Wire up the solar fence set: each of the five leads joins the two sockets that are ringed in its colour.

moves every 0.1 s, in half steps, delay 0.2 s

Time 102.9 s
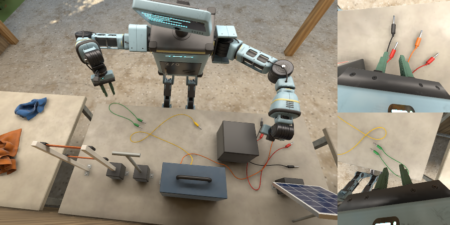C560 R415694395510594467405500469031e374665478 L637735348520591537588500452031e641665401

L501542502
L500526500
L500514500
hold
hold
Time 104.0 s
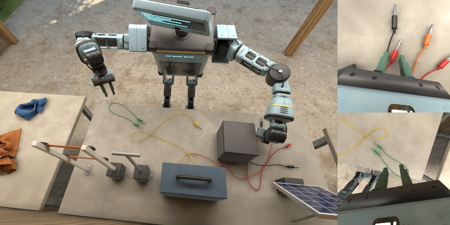C560 R415694395510594467405500469031e374665478 L638747349520591536587500451031e640670400

hold
L502500499
L507500497
L509500496500500500497
L507500497500500500497
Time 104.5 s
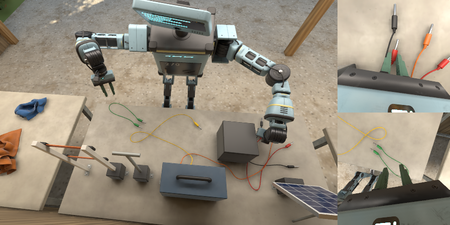C560 R415694395510594467405500469031e374665478 L638747348520591536587500451014e640670400

L505500496500500500497
L501500497500500500497
L500500500500500500497
L500500500500500500497
L500500500500500500497
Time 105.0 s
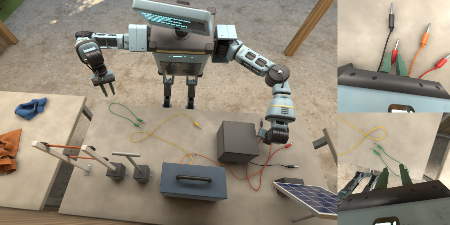C560 R415694395510594467405500469031e374665478 L639747347520591536587500451014e640671399

L500500500500500500497
L500500500500500500497
L500500500500500500497
L500500500500500500497
L500500500500500500497
L500500500500500500508
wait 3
L500502500
L500508500
L500510500
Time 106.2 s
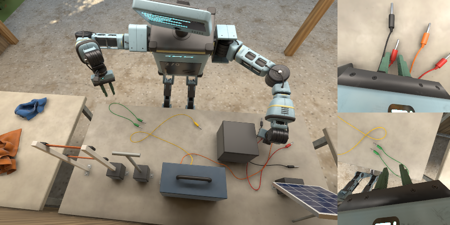C560 R415694395510594467405500469031e374665478 L639747347520591536587500451022e640671399

L500506500
hold
hold
L500502500500500500478
hold
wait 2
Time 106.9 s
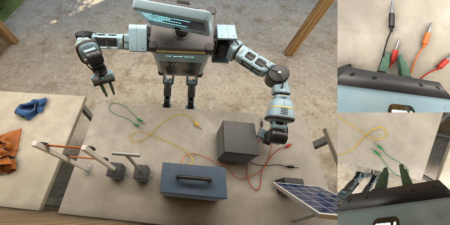C560 R415694395510594467405500469031e374665478 L639749348520591536587500451022e640671399

L502496499
L502486499
L500460500e505474506
L500428500
L500430500
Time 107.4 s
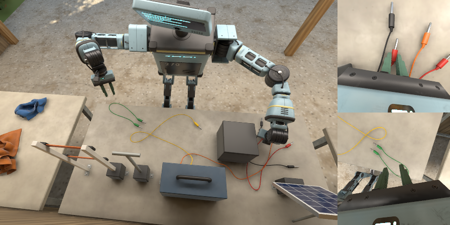C560 R415694395510594467405500469031e374665478 L639748348520591537587500451013e640671400

L501464502
L500490500
hold
hold
hold
